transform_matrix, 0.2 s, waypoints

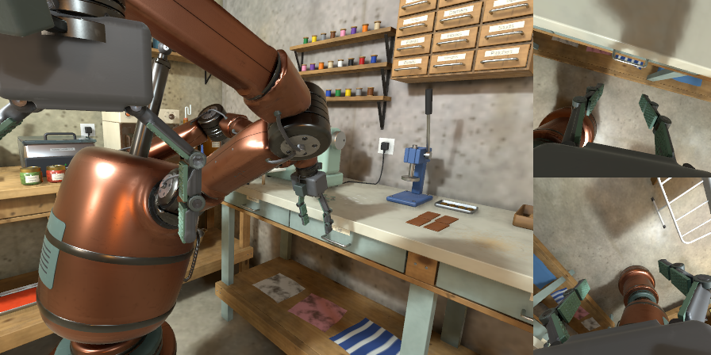R -144 -621 1083, 0 0 -100, -96 29 0, 138. L 533 -347 873, 34 0 -94, 0 -100 0, 80. Camera -198 -889 1200, 67 72 -20, 74 -68 4
right matrix: -0.291 -0.957 -0.003 -0.144 -0.957 0.291 0.000 -0.621 0.000 0.003 -1.000 1.083; gripper: 0.138
left matrix: 0.940 0.002 0.342 0.533 0.002 -1.000 0.001 -0.347 0.342 -0.001 -0.940 0.873; gripper: 0.080

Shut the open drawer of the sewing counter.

done
